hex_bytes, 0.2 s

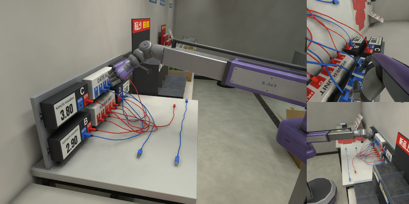R -187 306 933, -69 67 28, -29 9 -95, 10, tips 17 26 104, 18 67 105, 6 36 86, -9 31 77, -19 32 70. Base. Camera 1354, 1 39 92, 100 -2 0

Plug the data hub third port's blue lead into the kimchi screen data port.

86482D6DC8D39388F4E808068197FC800800800800800800800800800800800800800800800
